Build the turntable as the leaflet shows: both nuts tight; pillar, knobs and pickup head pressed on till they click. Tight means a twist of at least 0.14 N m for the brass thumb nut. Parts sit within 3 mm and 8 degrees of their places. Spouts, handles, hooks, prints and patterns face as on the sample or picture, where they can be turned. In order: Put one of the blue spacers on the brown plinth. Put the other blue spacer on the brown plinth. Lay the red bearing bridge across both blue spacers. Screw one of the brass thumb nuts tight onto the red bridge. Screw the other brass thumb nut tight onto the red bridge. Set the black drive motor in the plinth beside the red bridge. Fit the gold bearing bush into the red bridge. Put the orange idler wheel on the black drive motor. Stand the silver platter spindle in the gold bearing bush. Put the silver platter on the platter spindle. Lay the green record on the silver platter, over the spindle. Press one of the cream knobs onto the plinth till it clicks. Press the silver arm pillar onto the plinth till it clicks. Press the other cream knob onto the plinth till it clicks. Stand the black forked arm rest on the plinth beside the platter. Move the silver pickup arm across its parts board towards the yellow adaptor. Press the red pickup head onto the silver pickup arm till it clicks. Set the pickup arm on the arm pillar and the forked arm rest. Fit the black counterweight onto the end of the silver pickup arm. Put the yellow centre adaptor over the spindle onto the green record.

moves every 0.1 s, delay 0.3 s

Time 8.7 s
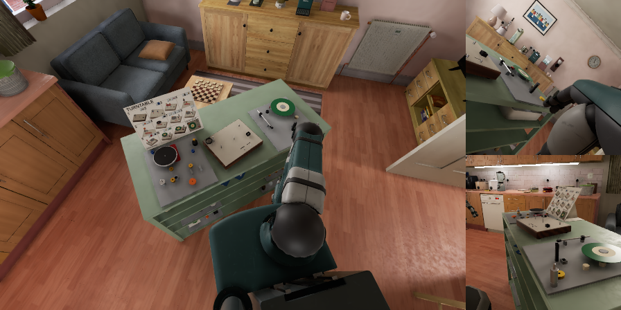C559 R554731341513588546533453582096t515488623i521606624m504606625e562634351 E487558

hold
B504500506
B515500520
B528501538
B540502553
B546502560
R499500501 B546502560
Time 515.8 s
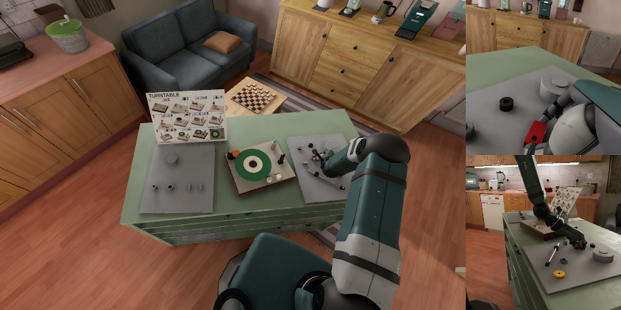C559 R610721386473583549588500548019t515524624i515570626m506545563e586599312 E532558

R500502498510506504500
R500502498509505504500
R499502499506503503500
R499501500502501501500
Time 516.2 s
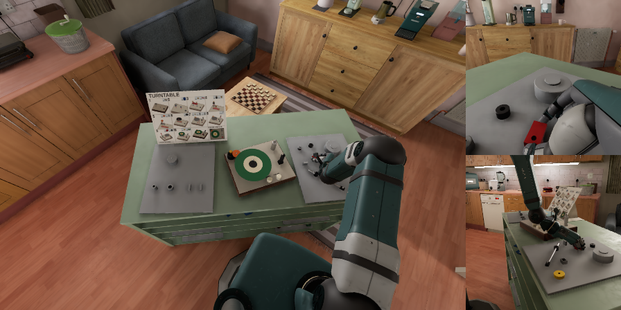C559 R611722385474573563592500539019t515524624i515570626m506545564e587602313 E532558

hold
hold
Rt500503499i500496499
Rt499500500i500499500
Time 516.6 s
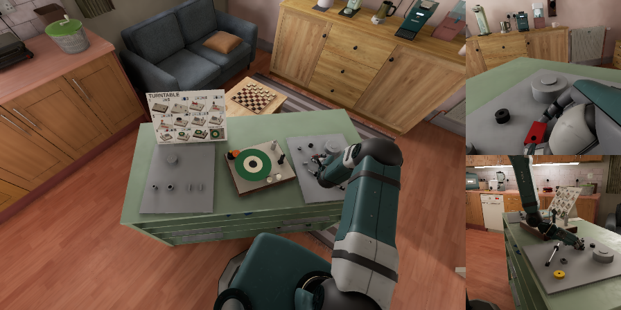C559 R610722385474569567593500536019t515524624i515570626m506545564e587604313 E532558

Rt500498500i500502500
Rt500496500i500504500
Rt500493500i500507500m500499503
Rm500499506
Rt500497500i500503500m500500506
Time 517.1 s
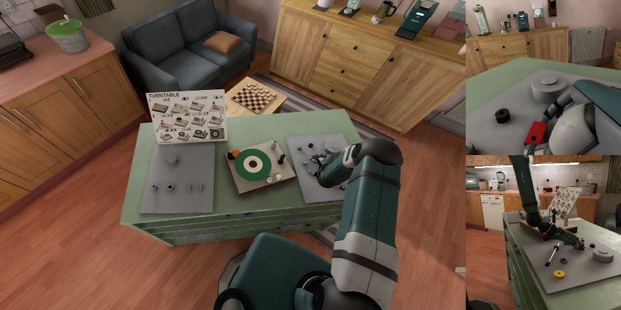C559 R610722385474569567593500537022t515521624i515572626m506545564e587604313 E532558

Rm500500506
R501497497499500499500m500500505
R503491491498499497500
R503487490497497494500m500500502
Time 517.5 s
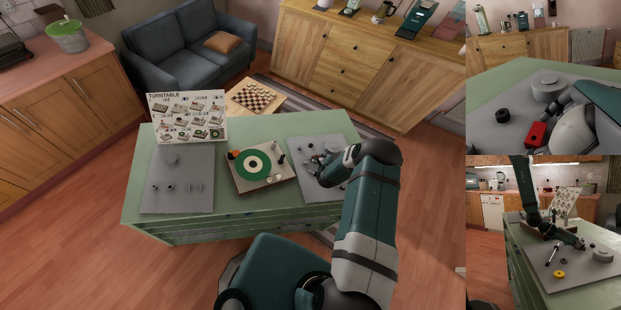C559 R610722385474569567593500537029t514516624i515577626m506544570e587604313 E532558

R501489493495493490500
R499492497494491487500
R497495499493490487500
R496496500493489487500
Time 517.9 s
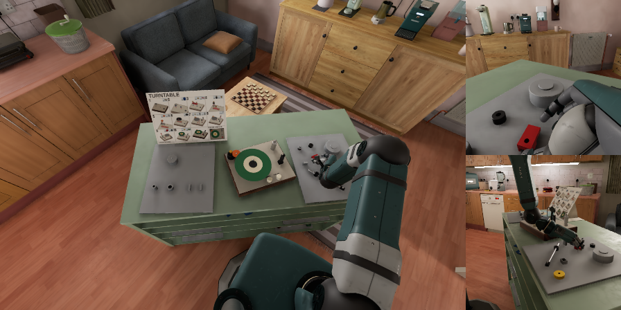C558 R611718382477575562591493542029t514516624i515577626m506544574e588598312 E532558

R497496500493489487500
R497496501493489487500
R496497501493489487500
R496498501493489487500
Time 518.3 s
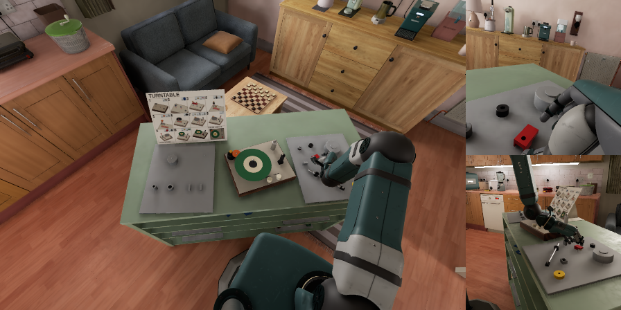C559 R611716381484584551580481557029t514516624i515577626m506544574e587595311 E532558

R496497502494489487500
R496497502494489487500
R496498501494489487500
R496499501494489487500
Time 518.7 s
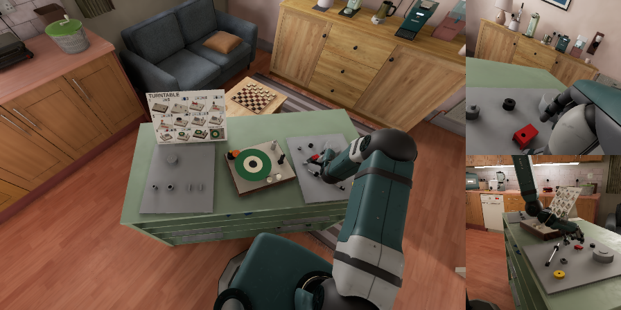C559 R609715381494591540565473571029t514516624i515577626m506544574e585592311 E532558

R495499502494489487500
R495499502494488487500
R495499502494489487500
R496499502494489488500
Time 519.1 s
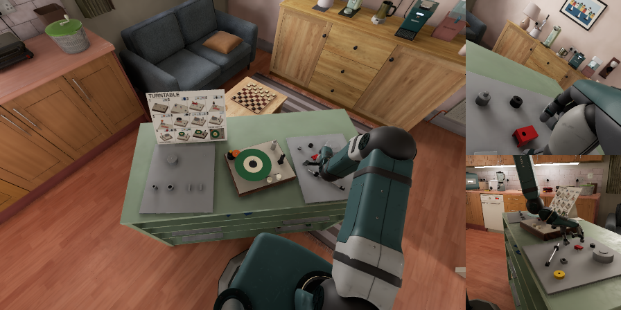C559 R608715381506595532546469583029t515516624i515577626m506544574e584591312 E532558

R496499502494489487500
R496499501494488487500
R495500501494488487500
R495500501494489488500
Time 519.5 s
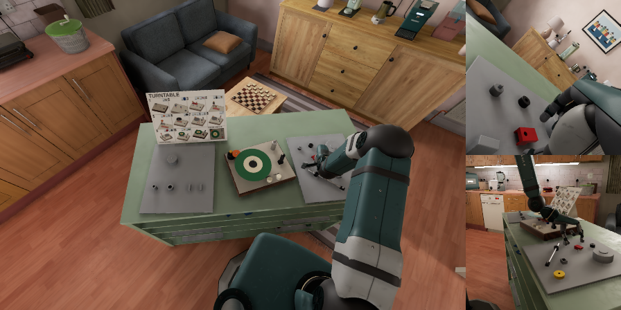C559 R607714382520595525524470592029t514516624i515577626m506544574e582590312 E532558

R496500502495489487500
R497500502495488487500
R496501501495488487500
R496501501495488487500
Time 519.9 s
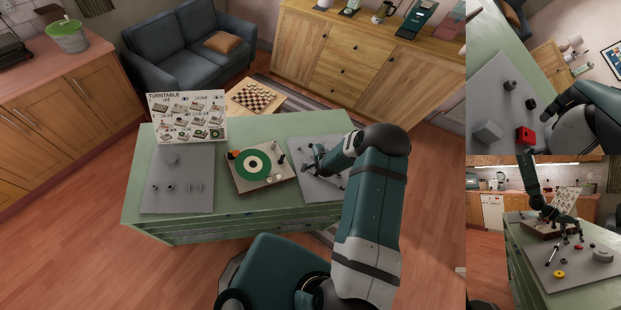C559 R606714382534592522502476597029t514516624i515577626m506544574e580589312 E532558

R496502501495488487500
R497502502495489488500
R497502502495489488500
R498502502495490489500
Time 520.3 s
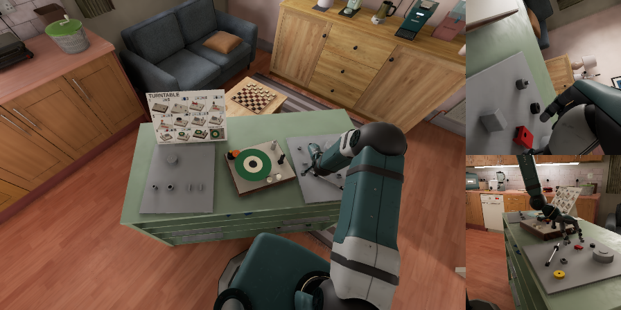C559 R605714383548585522481485597029t515516624i515577626m506544574e578590313 E532558

R499502501496492490500
R500503501498494493500
R502505502498496495500
R503504502499498497500
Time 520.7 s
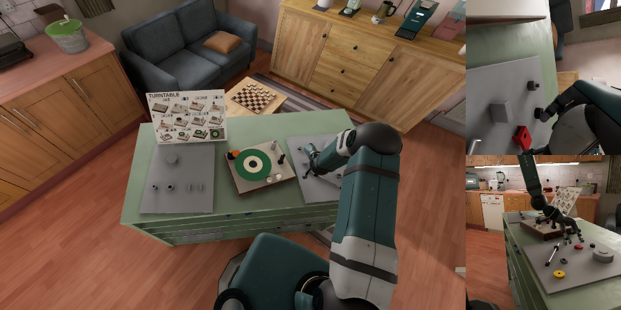C559 R604715384558578525465497594029t515516624i515577626m506544574e577591314 E532558

hold
R500500500500500500500
hold
hold
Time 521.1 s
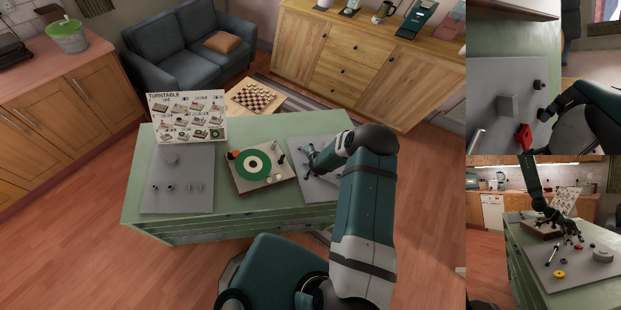C559 R605717384561575526461500592029t515516624i515577626m506544574e577592314 E532558

Rt500505500i500494500
hold
Ri500494500
Rt500504500i500496500
Rt501502500i501496500
Rt501506499i501492498m500500497
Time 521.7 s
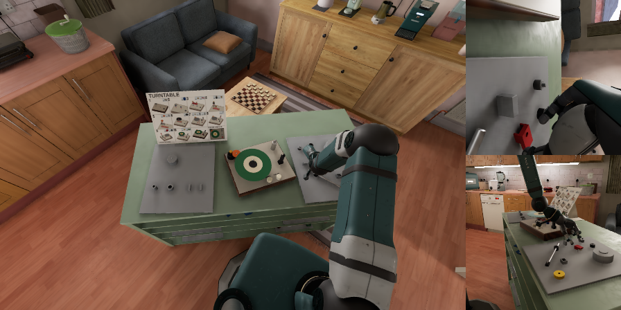C559 R605716384561575526461500592022t515520624i515572626m506544574e577592314 E532558

R502504501500500499500t500501500i500498500m500500501
R505509503501499497500t500501500i499502500m500500501
R508512504502499497500
R508511504501500498500
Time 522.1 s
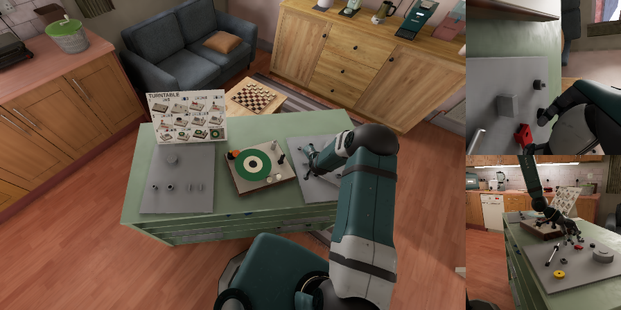C558 R605717385561575526461500592015t515525624i516566625m506543572e577593315 E532558

R506507502
R503503501
hold
hold
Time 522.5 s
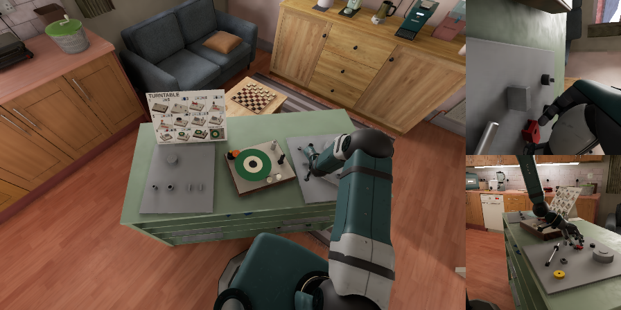C559 R608721386563573527460500592018t515524624i515570625m506544574e579599315 E532558

hold
Rt500504500i500495500
hold
Rt500504500i500495500
Rt500504500i500495500
Rt500504500i501495500
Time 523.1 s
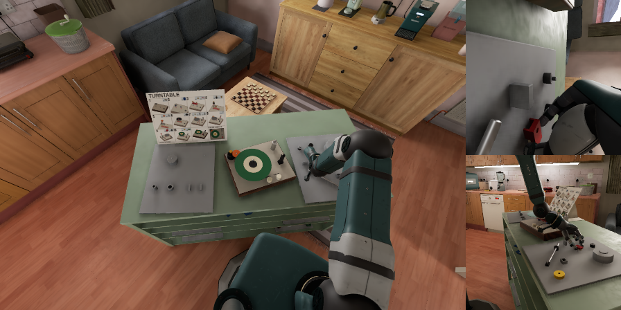C559 R609722386563573527460500592013t515527624i515566625m506544574e579599315 E532558

Rt500504500i501495500
Rt500501499i500498499
Rt500505499i500494498m500500498
Rt500506498m500500497
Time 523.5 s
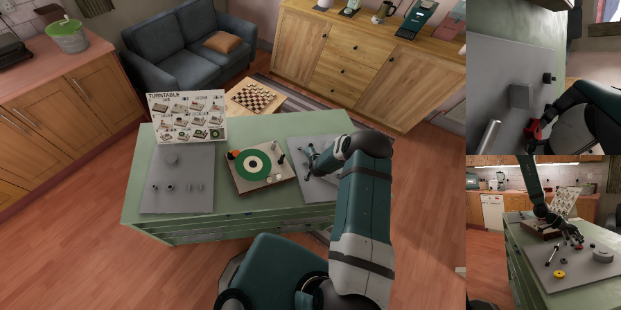C559 R609721386563573527460500592009t515529625i516563626m506544574e579599315 E532558

Ri501494498
R500500500499501502500t501507498m500500497
R501500500498503505500m500500497
R501499501498505507500m500500497
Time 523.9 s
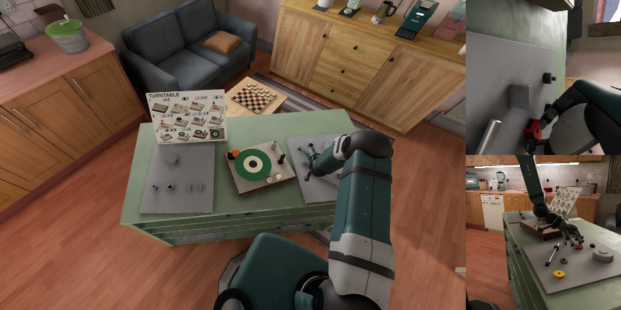C559 R609722386563573527460500592008t515530624i515562625m506544572e579599315 E532558

R501499501497506508500
R501499501497506509500i501494499m500500497
R501499501497507509500
R501499501497507509500
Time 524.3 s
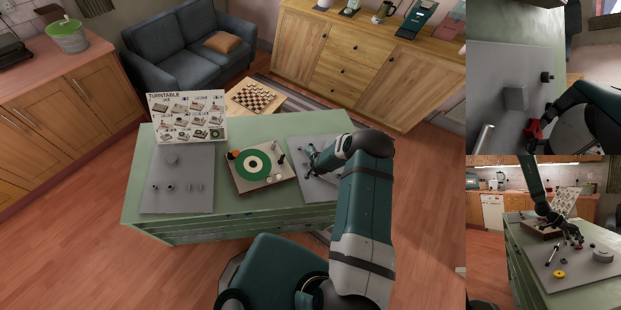C559 R609722386558579521466500594008t515530624i515562625m507544569e579597315 E532558

R502500501498508509500i501493498m500501498
R502500501498508509500
R501499501498509509500
R502499501498509510500
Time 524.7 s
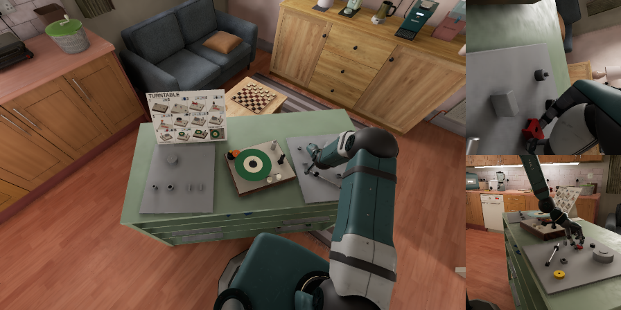C559 R609721386548587512477500597008t515530624i516562626m507544566e580596315 E532558

R502500501499510510500
R502500501499511510500
R502500501500512510500
R502500501500512510500
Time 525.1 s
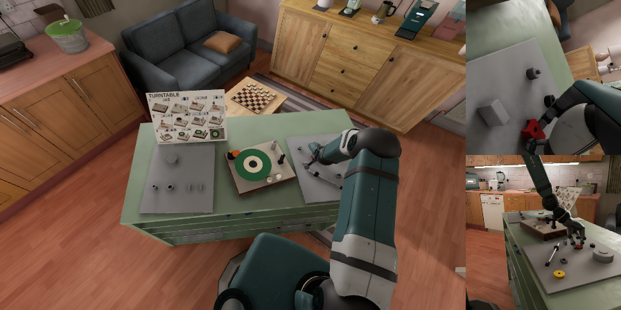C559 R609721387536593503491500600008t515530624i516562625m507545565e581595314 E532558

R502500500500512510500
R502500500501513510500
R502500500502514510500
R501501500501511508500
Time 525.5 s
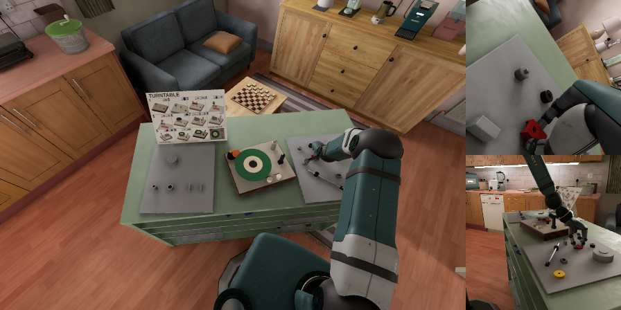C559 R609721387522598498509500600008t515530624i516561625m507545565e582595314 E532558

hold
R500500500500501501500
hold
hold
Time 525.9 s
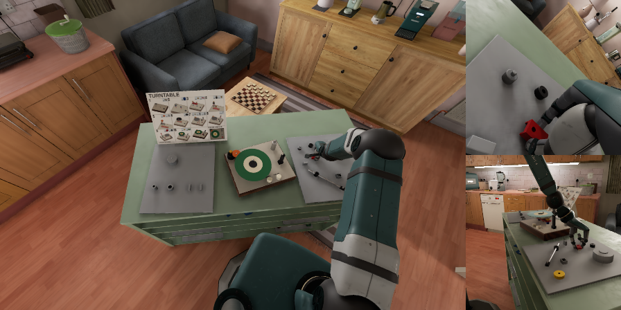C559 R609721387510599497524500597008t515530624i516561625m507545565e582596313 E532558

Rt500503499i500497499
R500501500t499500500i500499500
Rt500498500i500502500
Rt500496500i500504500
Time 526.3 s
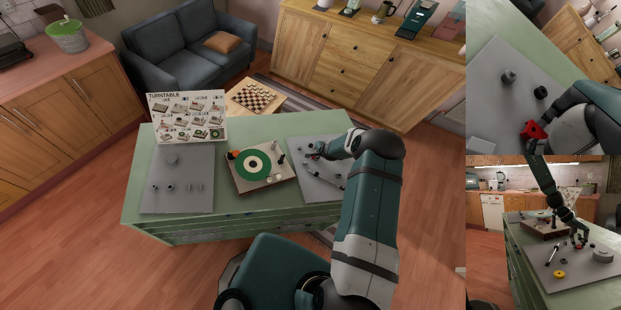C559 R609721387510599497524500597009t515530624i516562625m507545565e582596313 E532558

Rt501494500i500508500m500500502
Rm500499505
Rt500498500i500504500m500500504
Rm500500505
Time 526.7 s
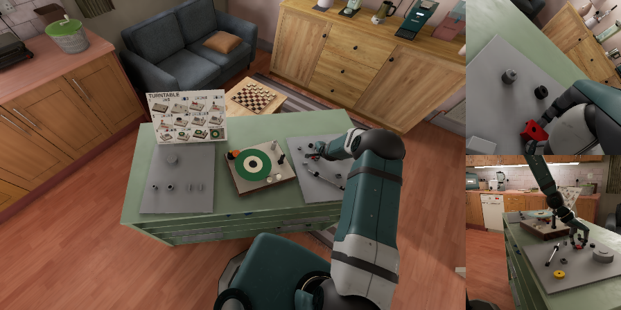C559 R609722387510599497524500597013t515527624i516564625m507545565e582596313 E532558

R500496500m500499505
R499490500
R499486500m500500502
R499486500
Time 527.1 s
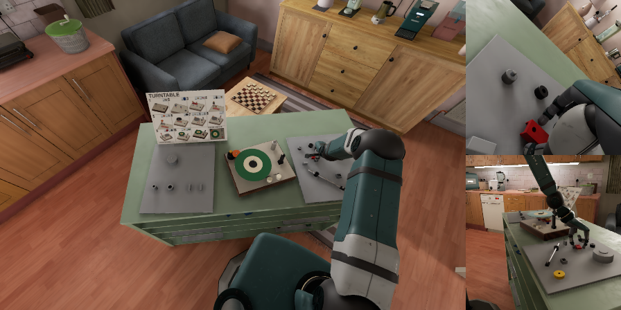C559 R609721387510599497524500597018t515524624i516570625m507544572e582595313 E532558

R499490500
R499495500
hold
Rm499500501
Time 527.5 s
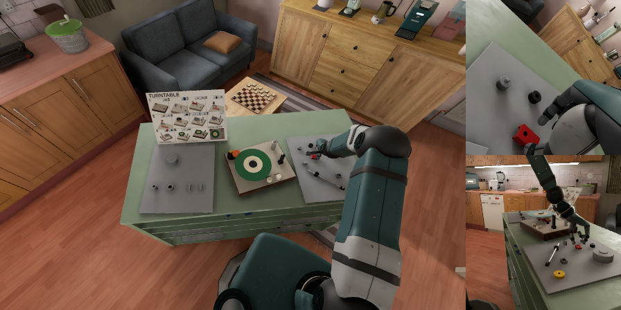C559 R609716387510599497524500597018t515524624i516570625m507544574e582591312 E532558

hold
Rt500499500i500502500
Rt500492502i501511502m500501510
Rt500479502i503521502m499513534
Rt500470500i505526500m498543548
Rt500472497i506522498m500557539
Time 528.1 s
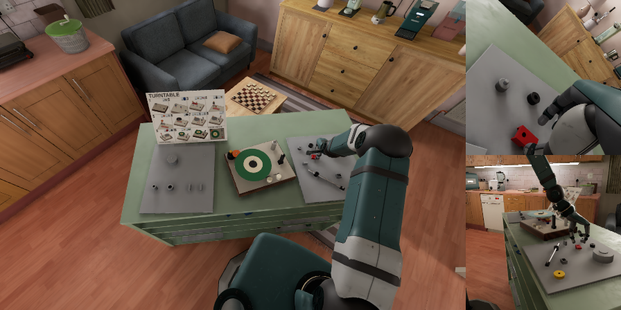C559 R609715387510599497524500597019t515523624i516571625m506544575e582590312 E532558

Ri506516497m502544517
Rm502526502
Rm501511499
hold
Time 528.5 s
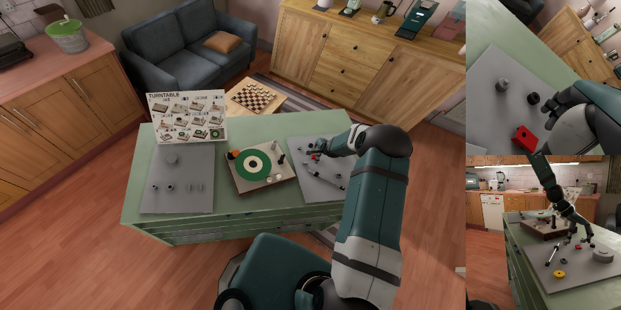C559 R609715387510599497524500597078t515496625i520597626m504579623e582590312 E532558

Rm500503500
hold
hold
R500493500t500508502i500496501m500495500
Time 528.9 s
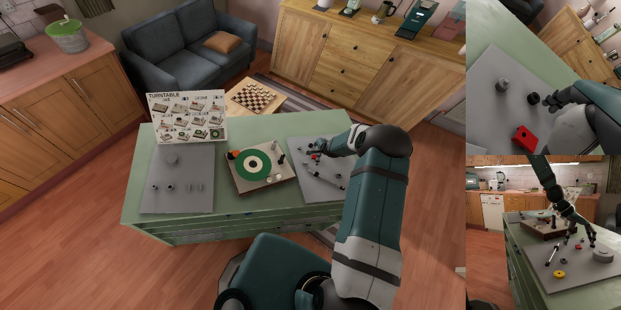C559 R609715387510599497524500597096t515488623i524606624m506606625e582590312 E532558

R499488501500499499500t500517502i500488501m500488500
R497493501500498499500t500516501i500487501
R497502500500498499500t500512500i500489500m500488500
R498507500500498499500t500509500i500490500m500488500
R500507500t500512500i500489500m500488500
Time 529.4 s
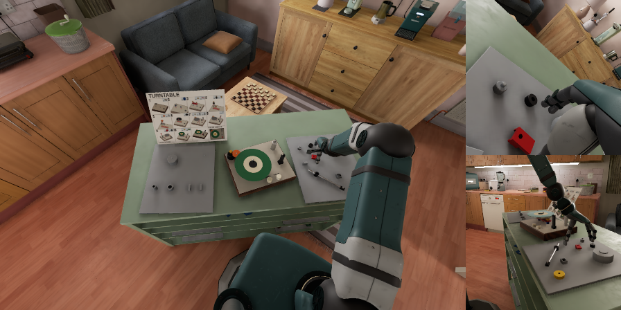C558 R609712387511599498523500597084t515499625i524597626m506599625e581588312 E532558

R500504500t500513500i500489500m500488500
R500502500t500510500i500489500m500488500
Rt500508500i500489500m500488500
Rt500502499i500498499m500498499
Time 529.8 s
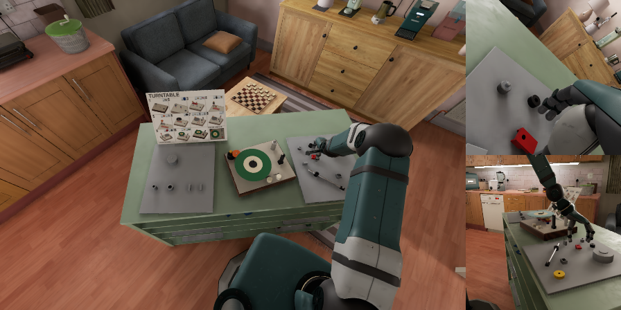C559 R608714387512599498521500598061t515510625i524585626m506586626e581590312 E532558

Rt500502500i500496500m500496500
Rt500501500i500497500m500498500
Rt500502500
Rt500504499
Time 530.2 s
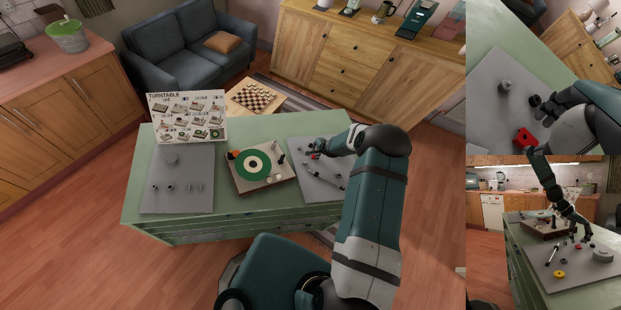C559 R608715387512599498521500598038t515521624i524574625m506574625e581590312 E532558

Rt500501500
hold
hold
R501508498
R501515497499499499500
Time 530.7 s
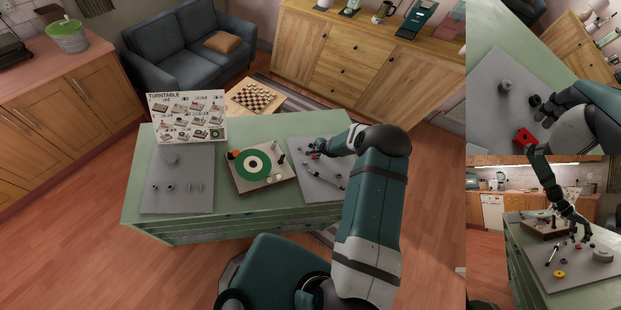C559 R608715387512599498521500598033t515523624i524570626m506571625e581590312 E532558

R501515498
R501512499
R501506500
hold
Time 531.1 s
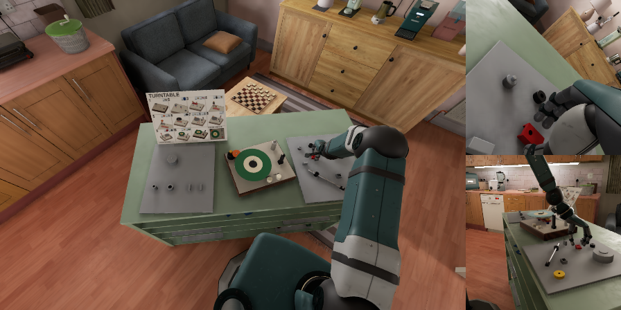C559 R608720386513599497520501598033t515523624i524570626m506571625e582594313 E532558

R500500500
hold
Rt500505500i500494500m500495500
hold
Rt500505500i500494500m500495500
Rt500505500i500494500m500495500
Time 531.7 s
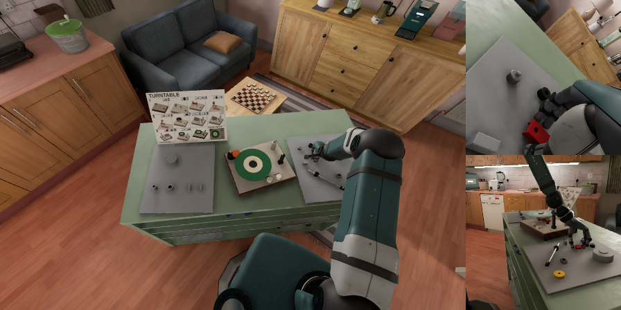C559 R608721386513599497520500598031t515523624i524569626m506570625e582595313 E532558

Rt500504500i500494500m500495500
Rt500504500i500494500m500495500
Rt500501500i500498500m500499500
Rt501506499i499497499m500498499
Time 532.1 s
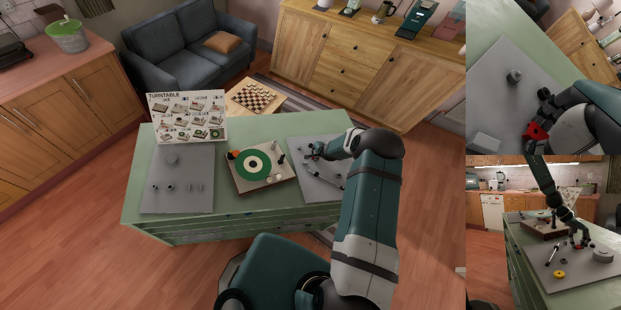C559 R608721386513599497520500598019t515529625i524562626m506564626e582595313 E532558

Rt501512497i498495498m500496498
Rt501515495i498493497m500494497
R501499499
R503492496500501500500t501514496i499491498m500493498
R506484490500502500500
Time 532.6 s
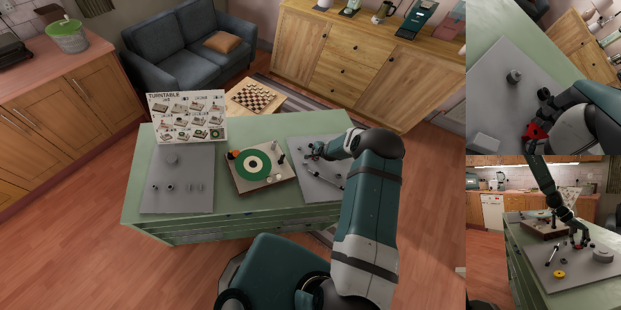C559 R608721386513599497520500598017t515530625i524561626m506562625e582595313 E532558

R513482477501505501500i499491497
R520485465501508501500
R524488459500510502500
R526490457500510502500
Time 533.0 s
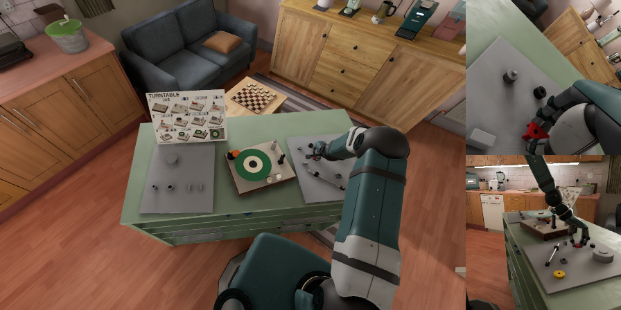C559 R610717383513599497522500598016t515530624i524560626m507562626e583589311 E532558

R526491456500511502500
R526492457500511502500
R526493458500511501500
R525495460500510501500
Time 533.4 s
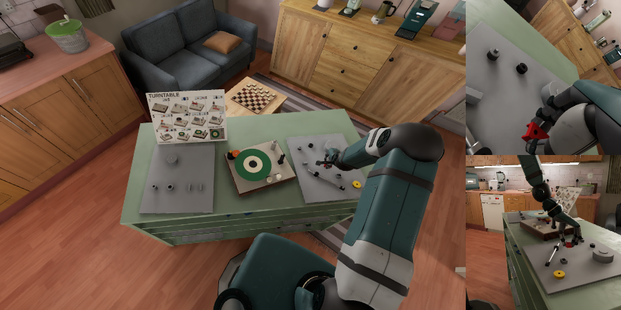C559 R620712365510599497536500593016t515530624i524560626m507562626e590580303 E532558

R521498465500509501500
R517500472500508501500t503515496i499493498m499494497
R512504481500505501500
R508507489500503500500
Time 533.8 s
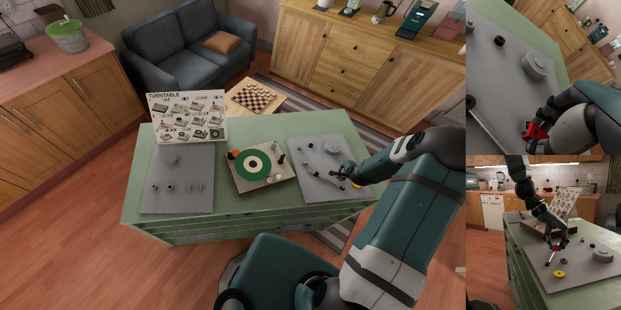C559 R630709348507600496550500586016t515530624i524560626m507562626e596575296 E532558

hold
hold
hold
R501506500501503502500
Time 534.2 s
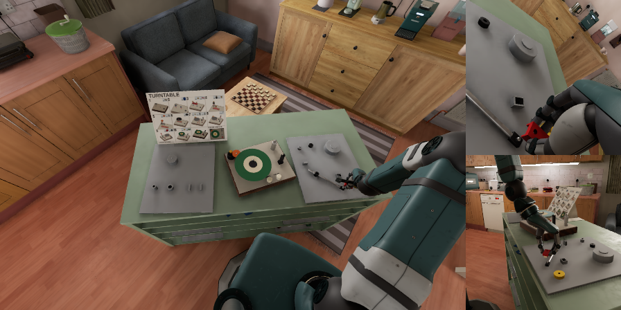C559 R634711341506600496556500583016t516530624i525560626m506561625e599575294 E532558

R502512501502506504500
R501513501502505503500
R500511500
R500508500
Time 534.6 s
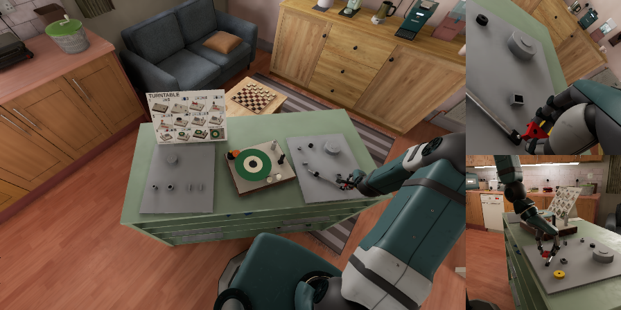C558 R635713341504600497559500581016t516530624i525560626m506561625e600578295 E532558

R500507500
R500505500
R500504500
R500504500
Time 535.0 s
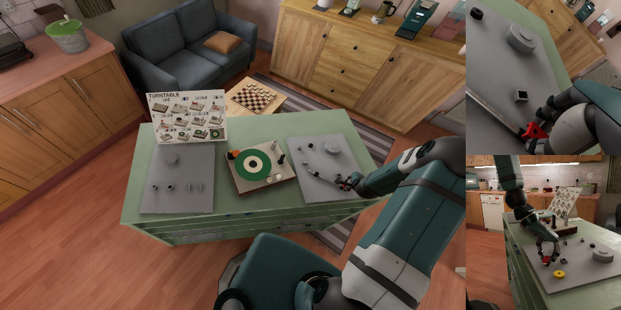C559 R635717341502600498561500579016t516530624i525560626m506561625e602581296 E532558

R500503500
R500502500
R500502500
R500503500
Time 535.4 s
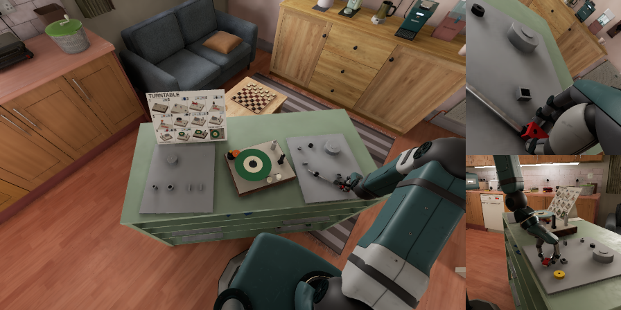C559 R635719341502600498561500579016t516530624i525560626m506561625e602583297 E532558

R500503500
Rt500515496m500495499
hold
hold
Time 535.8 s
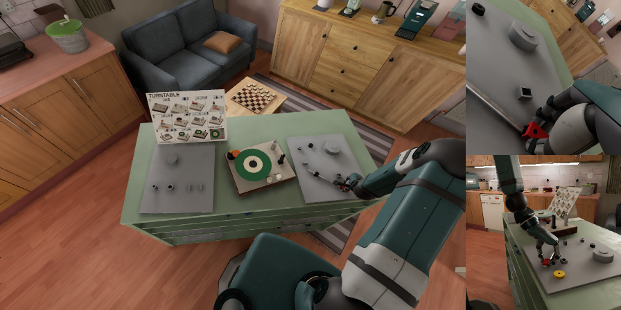C558 R635720342502600498561500579016t516530624i525560626m506561625e602583297 E532558

hold
hold
R500504499t502521493i497489496m500492497
R500506499t502525491i497487495m499490495
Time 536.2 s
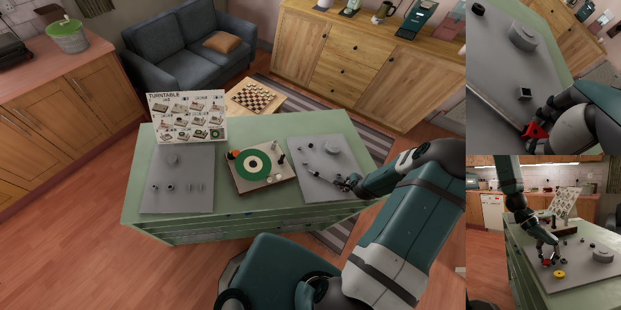C558 R635720342502600498561500579016t515530624i525560626m506561625e602583297 E532558

R500507500m499490496
R500508500
R500509499m500492497
R499511499
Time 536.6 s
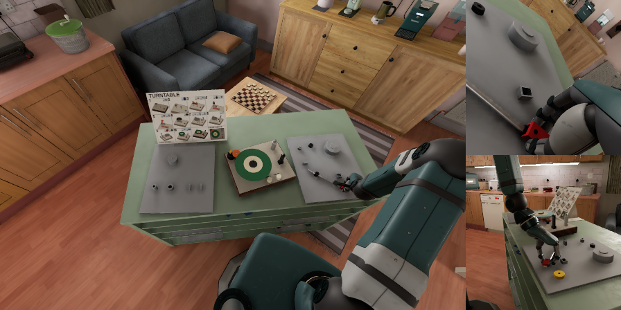C558 R635720342502600499561500579015t515530624i524559625m506560624e602584297 E532558

R499512499m500491497
R500513499
R499514499
R499513498
